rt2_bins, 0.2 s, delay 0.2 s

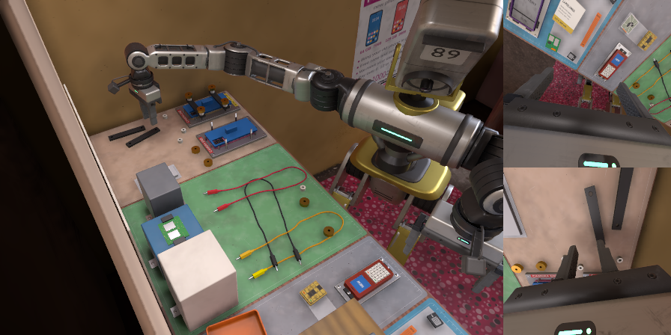R 315 -686 83, 4 0 -100, -16 -99 -1, 34. L 380 199 217, 0 0 -100, 0 -100 0, 110. Base. Camera 840 138 794, -55 -43 -71, -62 79 -1

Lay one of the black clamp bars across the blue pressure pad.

0 131 124 123 128 129 129 177 128 128 128 128 128 128 0 128 128 128
